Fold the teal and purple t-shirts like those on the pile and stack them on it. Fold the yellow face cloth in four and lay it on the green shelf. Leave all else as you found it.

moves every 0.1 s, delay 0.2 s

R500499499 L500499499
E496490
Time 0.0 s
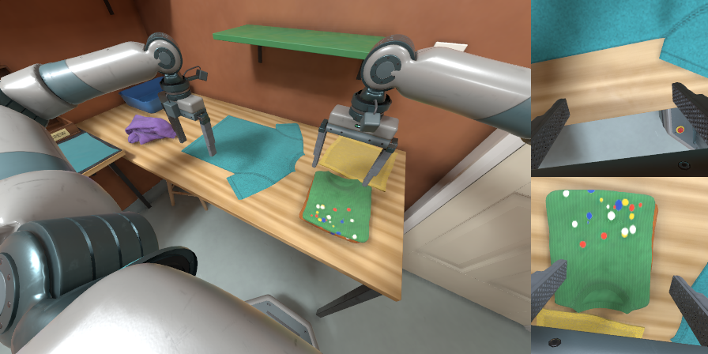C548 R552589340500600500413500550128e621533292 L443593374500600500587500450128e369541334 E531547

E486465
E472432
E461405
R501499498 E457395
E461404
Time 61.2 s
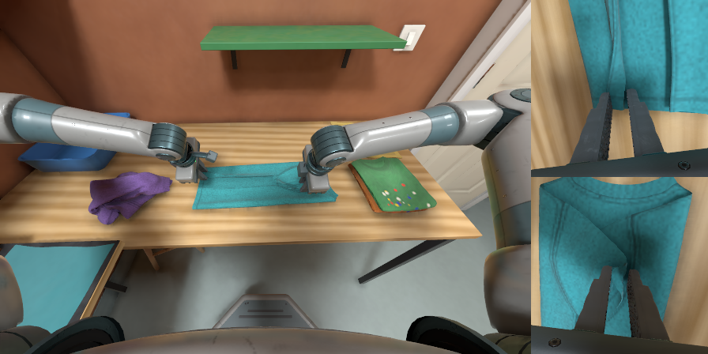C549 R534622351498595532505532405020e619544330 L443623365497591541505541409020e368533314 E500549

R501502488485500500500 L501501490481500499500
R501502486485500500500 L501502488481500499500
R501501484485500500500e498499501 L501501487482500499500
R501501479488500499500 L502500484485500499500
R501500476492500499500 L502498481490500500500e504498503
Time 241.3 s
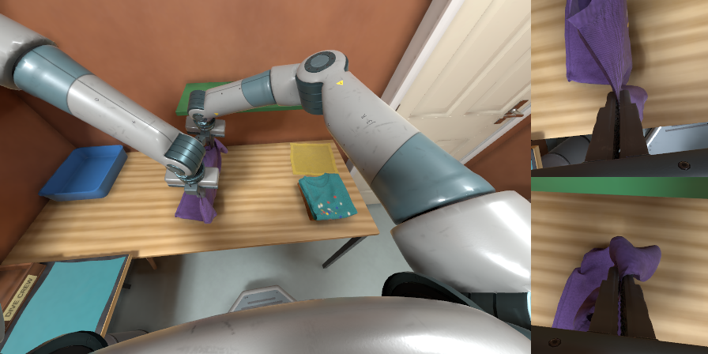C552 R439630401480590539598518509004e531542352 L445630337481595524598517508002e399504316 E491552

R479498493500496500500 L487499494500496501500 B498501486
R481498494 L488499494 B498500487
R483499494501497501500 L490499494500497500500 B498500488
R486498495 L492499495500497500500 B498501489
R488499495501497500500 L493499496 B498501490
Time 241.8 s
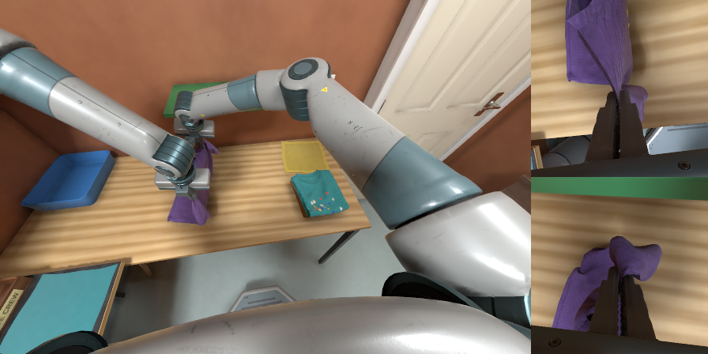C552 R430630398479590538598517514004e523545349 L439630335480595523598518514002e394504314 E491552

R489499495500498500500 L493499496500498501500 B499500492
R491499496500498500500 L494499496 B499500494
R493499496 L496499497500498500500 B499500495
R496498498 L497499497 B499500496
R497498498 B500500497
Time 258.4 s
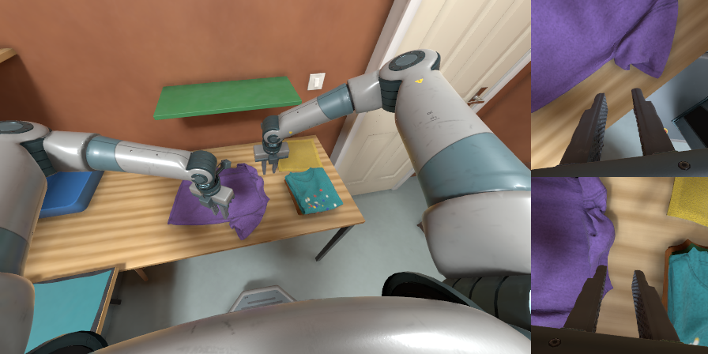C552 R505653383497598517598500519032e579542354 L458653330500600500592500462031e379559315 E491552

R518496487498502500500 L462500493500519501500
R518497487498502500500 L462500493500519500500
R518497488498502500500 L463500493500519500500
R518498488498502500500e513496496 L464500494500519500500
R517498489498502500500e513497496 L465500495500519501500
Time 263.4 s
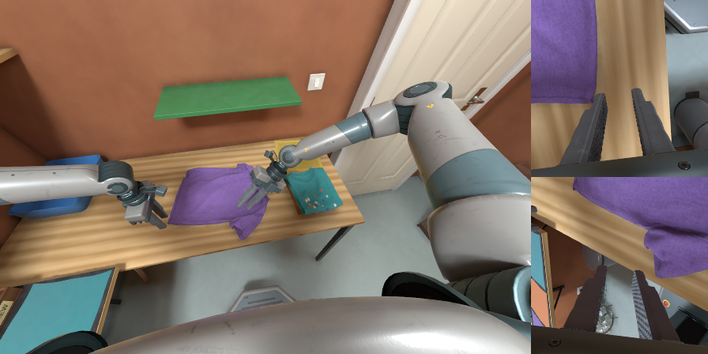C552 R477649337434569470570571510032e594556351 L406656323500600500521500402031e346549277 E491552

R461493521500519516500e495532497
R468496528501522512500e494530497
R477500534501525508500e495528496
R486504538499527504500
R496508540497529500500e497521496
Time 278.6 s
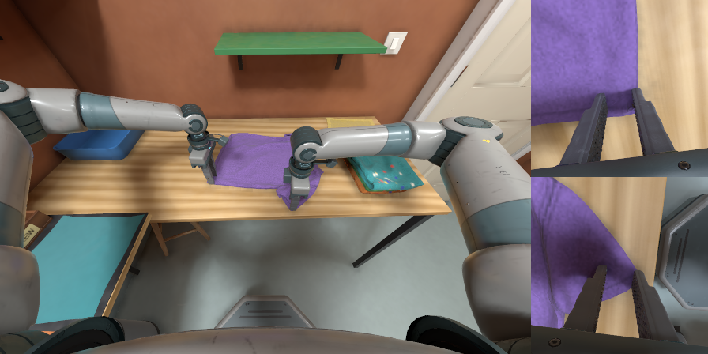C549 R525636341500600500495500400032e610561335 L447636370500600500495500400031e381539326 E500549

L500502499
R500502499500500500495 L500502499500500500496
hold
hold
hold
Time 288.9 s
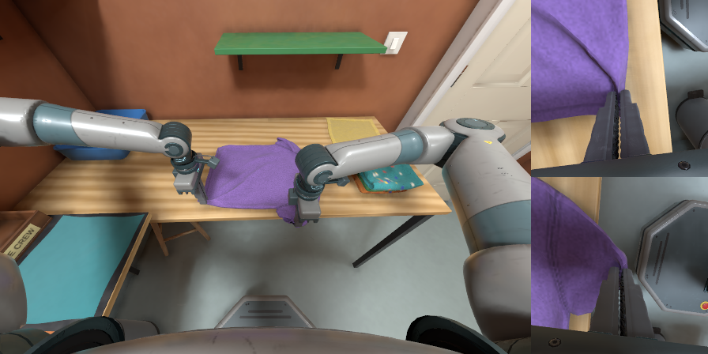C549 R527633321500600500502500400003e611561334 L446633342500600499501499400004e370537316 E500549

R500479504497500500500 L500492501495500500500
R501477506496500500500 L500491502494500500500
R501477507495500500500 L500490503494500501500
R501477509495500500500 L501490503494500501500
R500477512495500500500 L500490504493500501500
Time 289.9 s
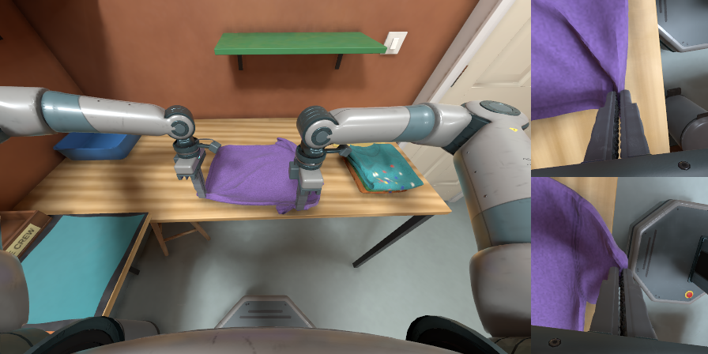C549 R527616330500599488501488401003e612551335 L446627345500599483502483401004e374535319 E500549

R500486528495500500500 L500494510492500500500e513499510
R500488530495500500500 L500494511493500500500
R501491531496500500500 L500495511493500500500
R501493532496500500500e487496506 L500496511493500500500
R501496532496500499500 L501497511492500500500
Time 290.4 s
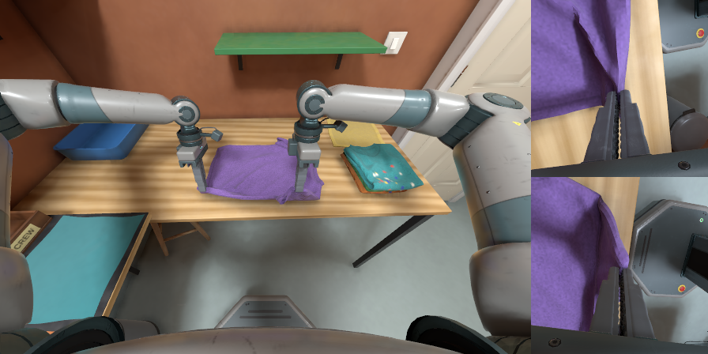C549 R527611341500598480501480402003e610549336 L446625350500596473502473404004e378535322 E500549

R500499533495500500500 L501498511492500500500
R500503533495500500500 L500500512492500500500
R500505532495500500500 L500500512493500500500
R500506530495500500500 L500501511493500500500
R500508528495500500500 L500501510493500501500
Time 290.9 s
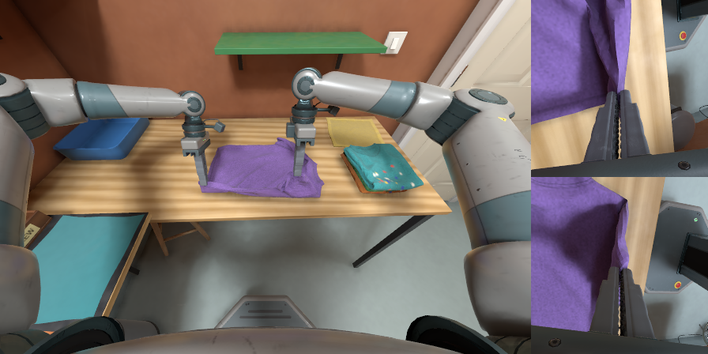C549 R527609356500596472501472404003e604548338 L445624355501592462501462408004e384537327 E500549

R500511527496500500500 L501503509492500501500
R500515526496500500500 L501504509493500500500
R501517524496500500500 L500506508493500500500
R500519520496500499500 L500506507493500500500
R500520516496500499500 L500506505493500500500
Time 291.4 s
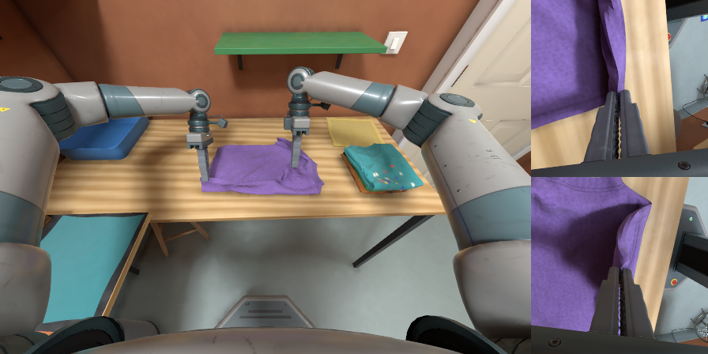C549 R527614369500594465501465406003e595552341 L446625360501587451501451413004e391541331 E500549

R500520512496500500500e479510505 L501506503493500500500
R501520509496500500500 L500507502493500500500
R501520507496500500500 L501507502493500500500e520514509
R500520505496500500500 L500507501494500501500e520512509
R500519504497500500500 L500506501495500501500e518511507
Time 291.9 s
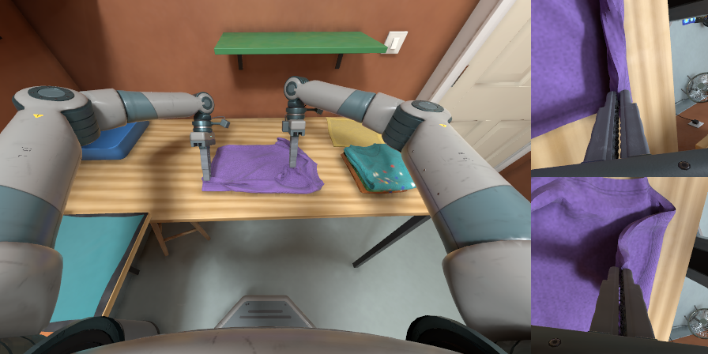C549 R527623376501591458501458409003e586557343 L446628363501582442501442418004e397547335 E500549

R501513501498500500500 L500504499e512509505
R500506500 L501501499498500500500e509505503
Le506504502
hold
hold
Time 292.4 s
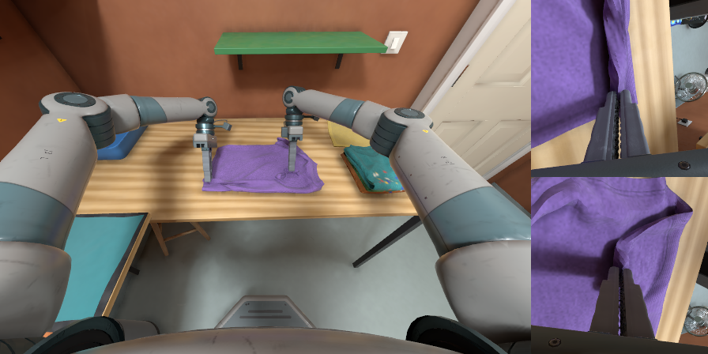C549 R526630378501588453501453412003e581561344 L445631363501577436502436423004e402550337 E500549

L500499499
hold
R501499500 L500500499501500500500
R501500502501500500500 L500500499502500500500
R500501505502500500500 L500500500504500500500
R500502506503500500500 L500501500505500499500
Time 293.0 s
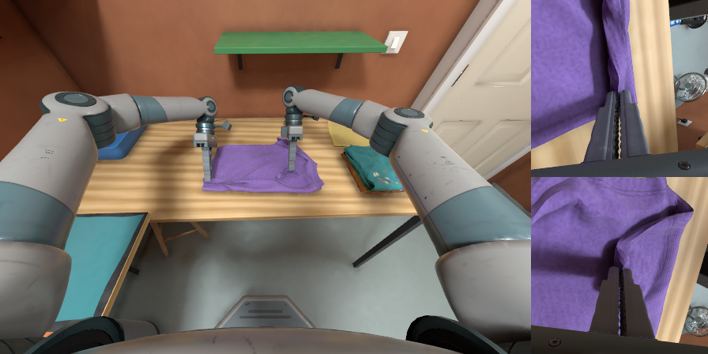C549 R526630378501589454501453411003e581561344 L445631363501577437501437423004e402550337 E500549

R500502505 L500501500504500499500
hold
L500499499501500500500
hold
hold
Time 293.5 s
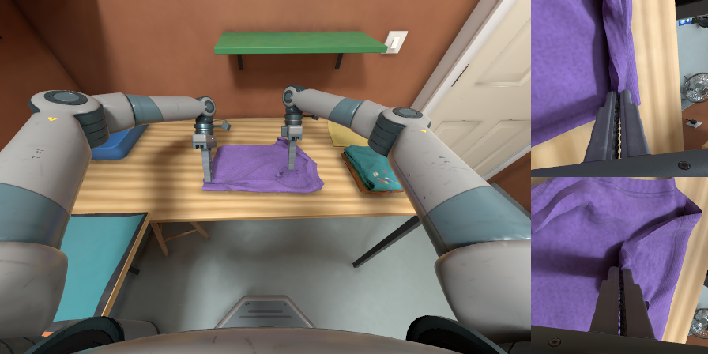C549 R526630381501590456501456410003e580561344 L445631364501581441501441419004e400549336 E500549

hold
hold
R501499499500500500517 L500499499500500500516
hold
hold
hold
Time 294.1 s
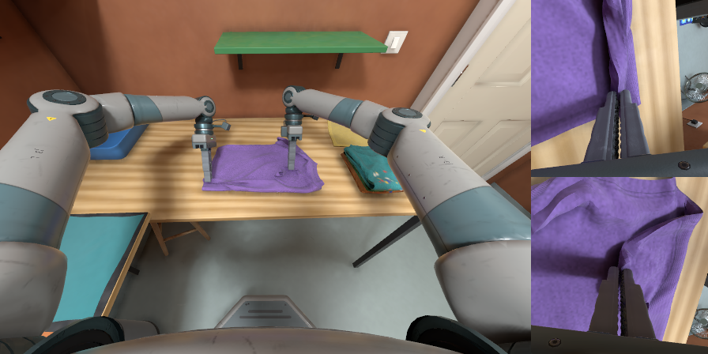C549 R526631381501590456501456410017e580561344 L445631364501581441501441419015e399549336 E500549

hold
L501499499
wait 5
R500499500503500500500 L500499500504500500500
R500499501507500500500 L500499500508500500500
R500499502509500500500 L500499501511500500500
R500499502510500501500 L501499501513500500500
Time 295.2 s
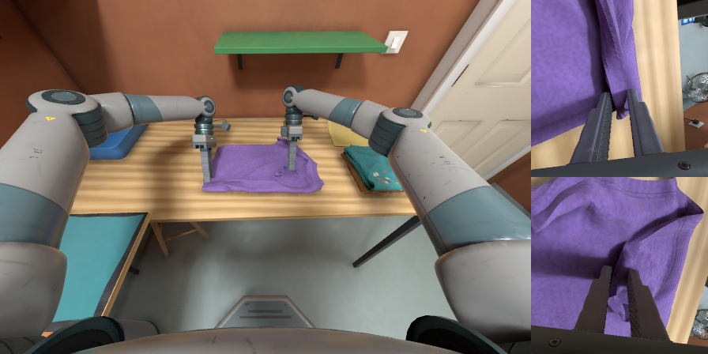C549 R526631381501590457501457410020e580561344 L445631364501582443501443418020e399549336 E500549

R499500503511500501500 L501499503514500500500e486488493
R500500504512500501500 L500500504515500500500
R499500505512500500500 L500500505516500501500
R500500505512501500500 L500501504516500501500
R499501506512500500500 L500501505517500500500
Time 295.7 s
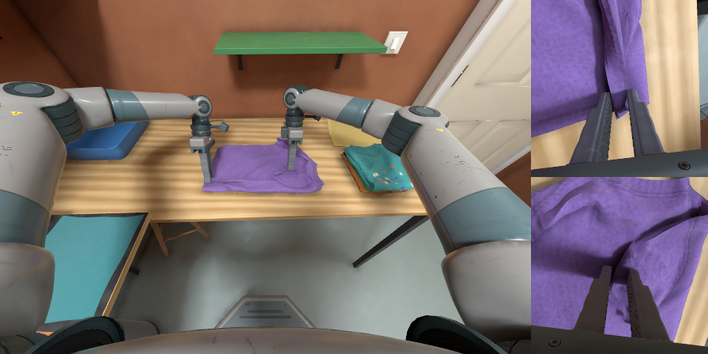C549 R526631383500596473502473404020e588559343 L445632366501592461501461408020e392543332 E500549

R499502507512500500500 L500502506518500500500e485490490
R499503508512500500500 L500502507518500500500e486489490
R499502509511500500500 L500502509518500500500
R500501512509500501500 L500501513514501499500
R500501516507500501500 L500500517510501499500
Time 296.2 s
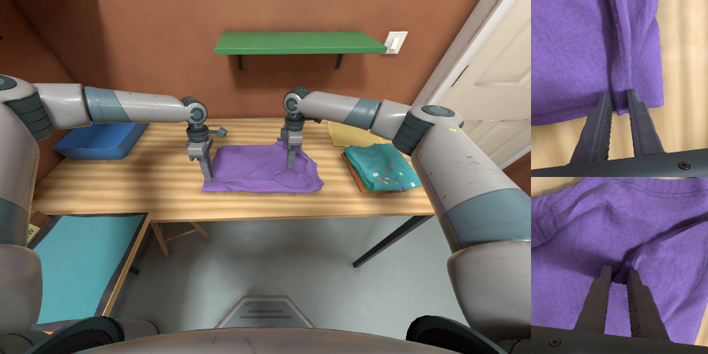C549 R525632386500600490501490400020e593558342 L445633369499599486501486401020e384538327 E500549

R500501521505500500500e491497503 L500500522506500500500
R499500524e484498505 L500500525504500500500
R499499523502500500500 L500499524
R499498519502500500500 L499498522502500500500
R500495515 L500495518
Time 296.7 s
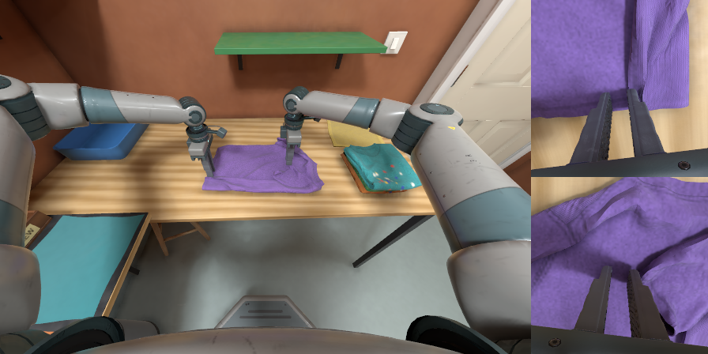C549 R525633395500600499501499400020e592557342 L445634377500600499501499400020e383538326 E500549

R500491512 L501491515
R500486510 L501486513
R500484508 L500483511
R501481506 L500481510
R501479505 L501480508e506492502
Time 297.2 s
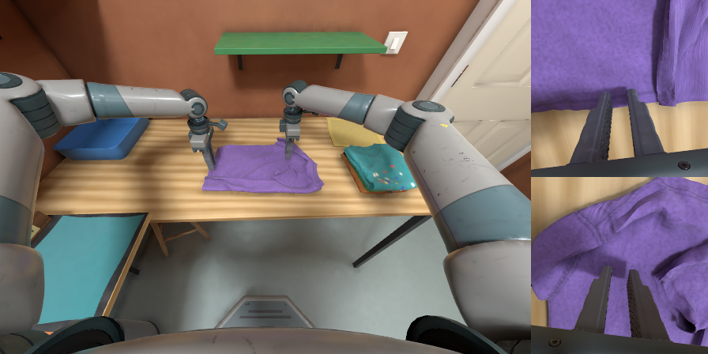C549 R525630401500600500501500400020e588556343 L445631385500600500501500400020e386538328 E500549

R501479503 L501479506e506491502
R500480501 L501480504e505490501
R500487500 L500486502
hold
hold
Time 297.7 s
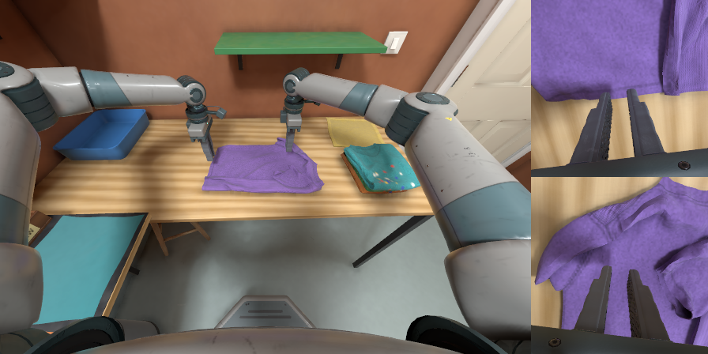C549 R525621403500600500501500400020e586551344 L445622389500600500501500400020e388533329 E500549

R501499499
hold
hold
R501499497 B501500500
R500499495 B503500500
R500499493 B505500500
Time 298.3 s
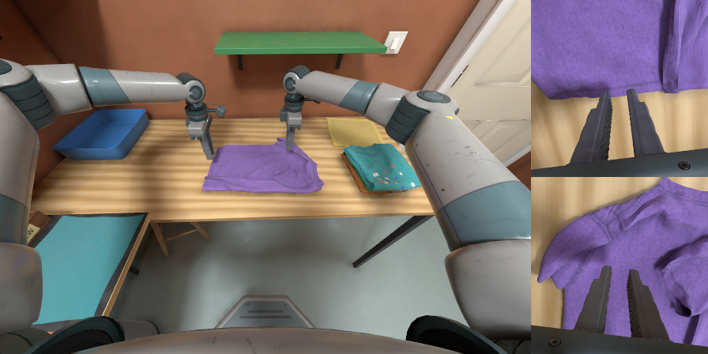C549 R525621403500600500501500400020e586551344 L444622389500600500501500400020e388533328 E500549

R500499491 B508500500
R501499489 B510500501
R501499486 L501499499 B511500501
R501499484 B512500500
R500499481e508498498 B514500500
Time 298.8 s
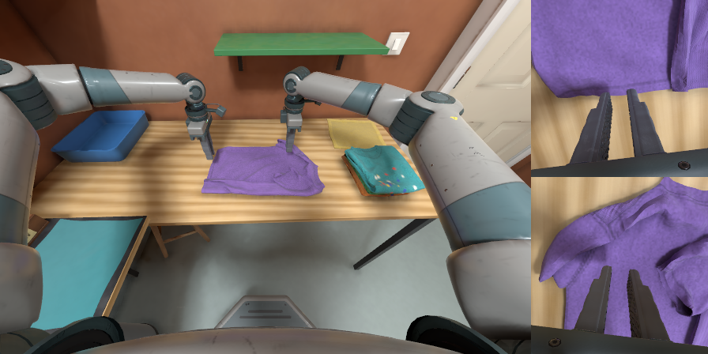C549 R525621400500600501501501400020e589551343 L444622389500600500501500400020e388533328 E500549

R501499481 B515500500
R501500480 B515500500
R500499480 B516500500
R500499479 B516500501
R500499479 B516500501
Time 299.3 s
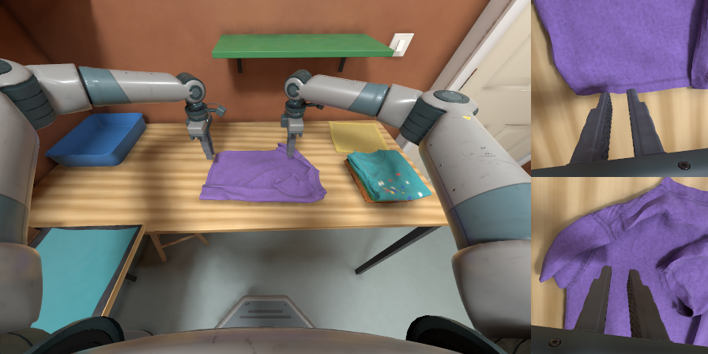C549 R525621392500600501501501400020e594550341 L445622389500600500501500400020e388533328 E500549

R500499479 B515500500
R500499480 B514500500
R501499482 B513500500
R501499484 B512500500
R500499486 B511500500
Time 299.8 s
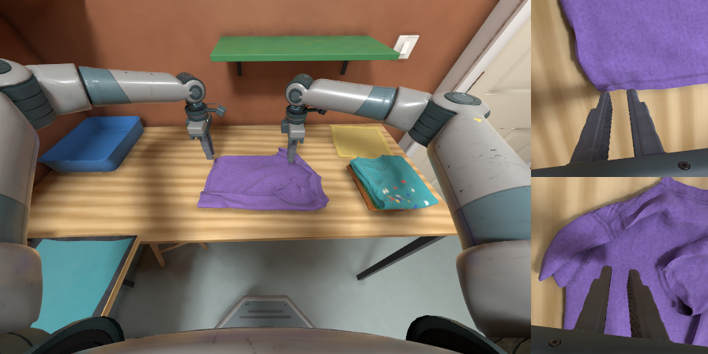C549 R525621384500600501501501400020e598550339 L445622389500600500501500400020e388533328 E500549

R500499488 B508500500
R500499491 B506500500
R501498493 B504500500
R501498495
hold
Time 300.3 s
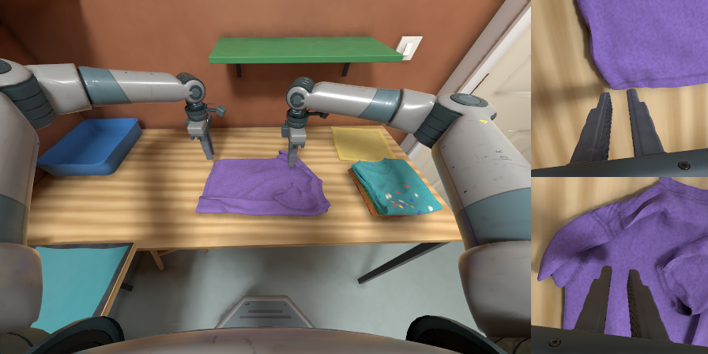C549 R525621379500600501501501400020e601551339 L445622389500600500501500400020e388533328 E500549

hold
hold
hold
R499500506502500500508 L501500500500500500514
R498501513505500500500 L502501501
R496502520507500500500 L503502502
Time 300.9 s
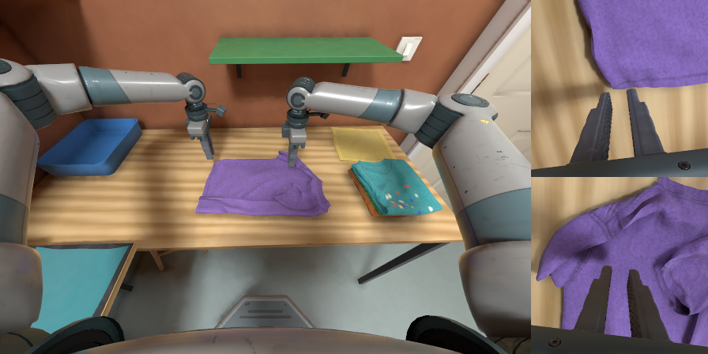C549 R525621378500600500501500400020e601551339 L445621389500600500501500400020e388533329 E500549

R495503523508500500500 L504503502
R495504526509500500500 L504504502
R495505527510500500500 L505504502
R494505527510500500500 L505505503
R494505527507500500500 L505506503
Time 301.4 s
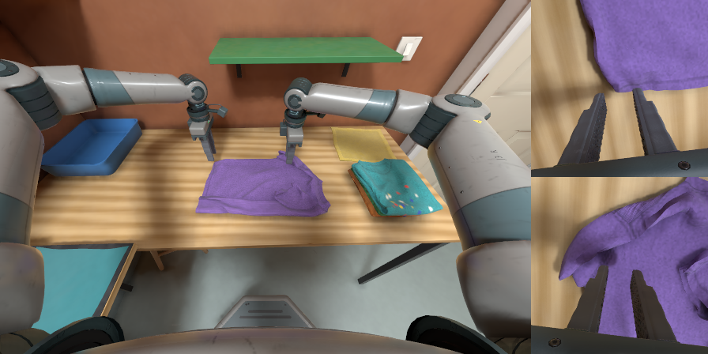C549 R523622387500600510501510400028e599552340 L446623390500600500501500400034e389534330 E500549

R494506528502500500500 L504506503
R493506528497500500500 L504507503
R493507526494500500500 L504507502
R494507523493500500500 L504508502
R496509516492500500500 L504509502
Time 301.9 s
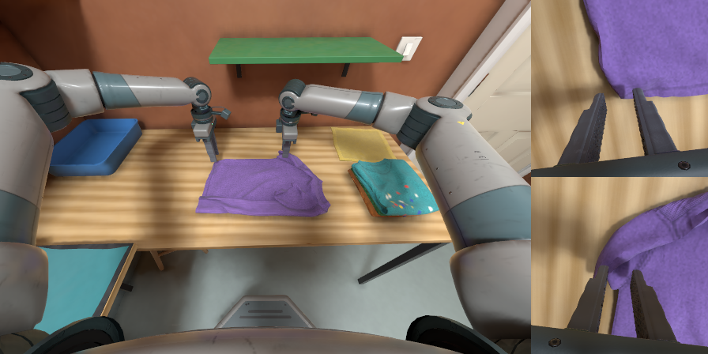C549 R520625400500599516501516401028e592554342 L447626392500600500501500400034e391536331 E500549

R498511510492500500500 L503511501
R500514504493500501500e479507504 L502513500
R500516501494500500500 L501514499
R501512500496500500500 L501510499
hold
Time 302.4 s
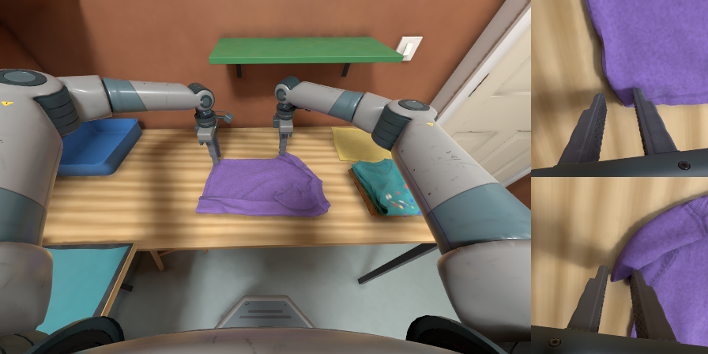C549 R518630407500600503501503400028e580557345 L449631393500600500501500400034e393539332 E500549

hold
hold
hold
hold
hold
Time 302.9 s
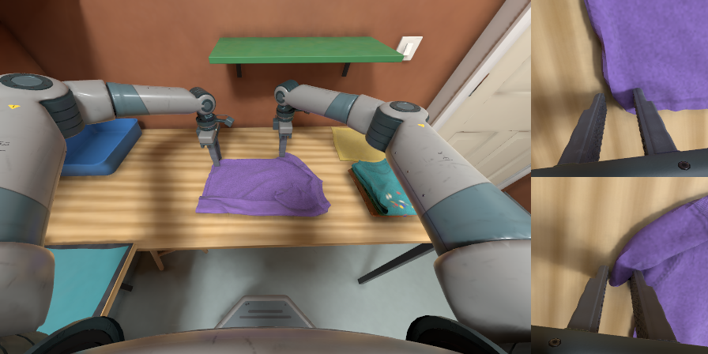C549 R518633407500600500501500400028e577558345 L449633393500600500501500400034e394540333 E500549

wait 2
L501496498
L501494497
L501494496
L501497494e501496500
L501500494e501497500
L501502495e502500501
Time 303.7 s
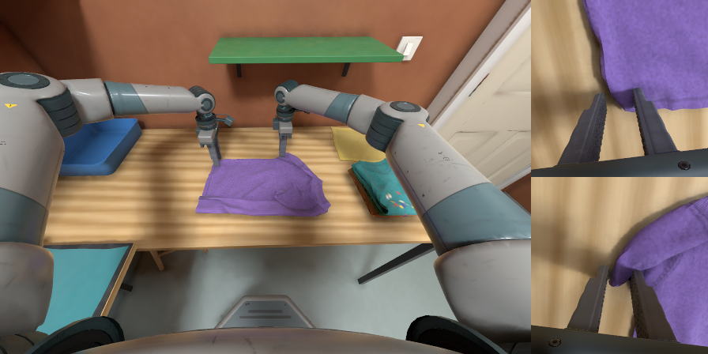C549 R518633407500600500501500400028e577558345 L449632392500600500501500400034e393540332 E500549

L501502496e500504500
Le502503501
hold
hold
hold
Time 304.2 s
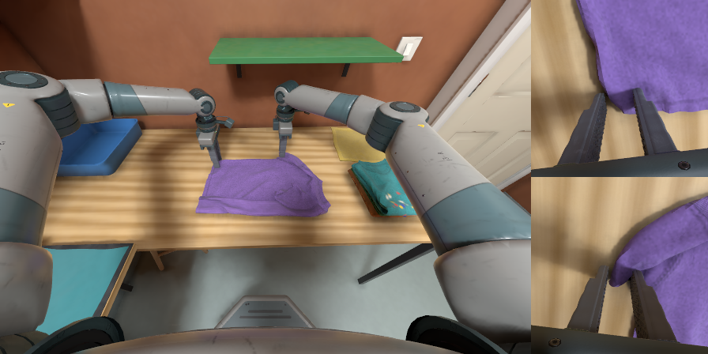C549 R519633407500600500501500400028e577558345 L449633391500600500501500400034e393539332 E500549

hold
R501500499 L501500499
R501501499 L500502499
R501502499 L500503499
R500503499 L500503499
R500503499 L501502499
L501502499
